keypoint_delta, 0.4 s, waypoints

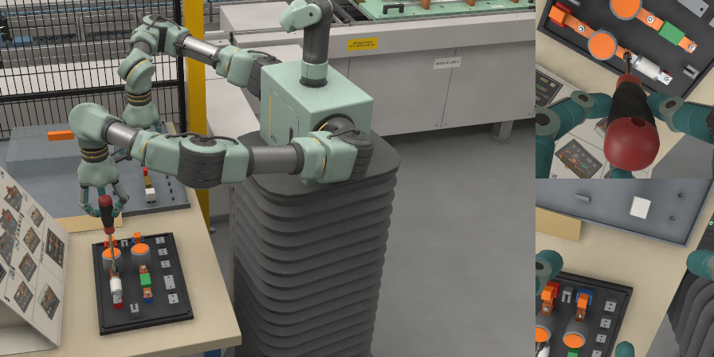R -314 947 1546, 0 100 0, 100 0 1, 103, tips 0 -60 146, 52 30 147, -51 30 147. L -360 929 1245, 1 100 1, 97 0 -23, 25, tips 0 27 146, 18 -8 147, -10 -10 145. Base. Camera 2027, 1 56 83, 100 -3 0

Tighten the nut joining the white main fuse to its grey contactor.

R500500500496500500505500500t500500500i500500500m500500500 L499504501475500484529500512t500474488i480520485m511513492 B500500500
